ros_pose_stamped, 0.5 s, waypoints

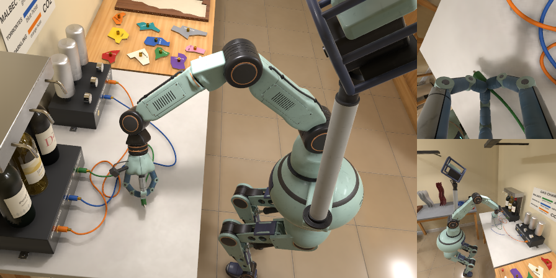R 414 344 819, -28 42 -86, 48 -71 -50, 3, tips 0 -8 128, 9 2 133, -10 3 133. Base. Camera 122 913 1831, 13 -65 -75, -94 -33 12
pose: {position: {x: 0.4140, y: 0.3439, z: 0.8188}, orientation: {x: -0.923, y: -0.283, z: 0.077, w: 0.250}}
gripper: {position: 0.0027}
thumb: {thumb_x: 0.0000, thumb_y: -0.0082, thumb_z: 0.1278}
index: {index_x: 0.0092, index_y: 0.0024, index_z: 0.1327}
middle: {middle_x: -0.0099, middle_y: 0.0028, middle_z: 0.1327}
base: {forward: 0.0000, left: 0.0000, turn_left: 0.000}

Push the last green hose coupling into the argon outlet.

pose: {position: {x: 0.4367, y: 0.3148, z: 0.8493}, orientation: {x: -0.932, y: -0.210, z: 0.052, w: 0.291}}
gripper: {position: 0.0004}
thumb: {thumb_x: 0.0000, thumb_y: -0.0061, thumb_z: 0.1279}
index: {index_x: -0.0033, index_y: -0.0018, index_z: 0.1246}
middle: {middle_x: 0.0022, middle_y: -0.0015, middle_z: 0.1244}
base: {forward: 0.0002, left: 0.0001, turn_left: 0.000}
